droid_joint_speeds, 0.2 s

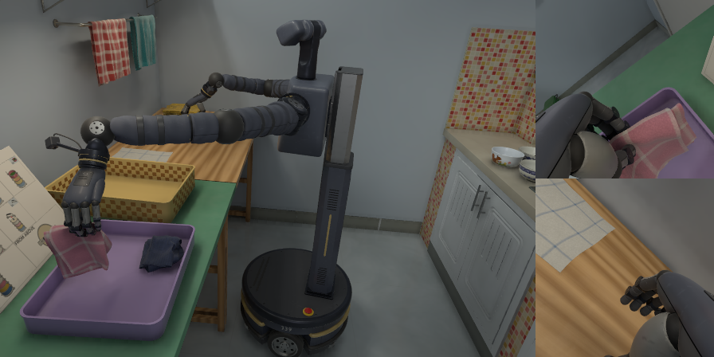R joints 72 50 -66 102 60 -70 35, 600 -210 127, 0 0 -100, 96 27 0, 64, tips 15 7 124, 21 86 125, 4 86 125, -13 87 122, -28 89 109. L joints 115 71 -121 39 66 -78 70, 425 829 187, 0 0 -100, 19 -98 0, 0, tips 16 -44 121, 21 -59 124, 4 -60 125, -12 -57 122, -27 -58 109. Torso joints 627. Base. Camera -124 1442 679, 18 -88 -43, -97 -23 5

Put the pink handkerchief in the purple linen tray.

[0.00, 0.00, 0.00, 0.00, 0.00, 0.00, 0.00, 0.33, 0.000, 0.000, 0.000, 0.000, 0.000, 0.000, 0.000, 0.000, 0.000, 0.000, 0.000, 0.000, 0.000, 0.000, 0.000, 0.00, 0.00, 0.00, 0.00, 0.00, 0.00, 0.00, 1.00, 0.000, 0.000, 0.000, 0.000, 0.000, 0.000, 0.000, 0.000, 0.000, 0.000, 0.000, 0.000, 0.000, 0.000, 0.000, 0.000, 0.000, 0.000, 0.00]
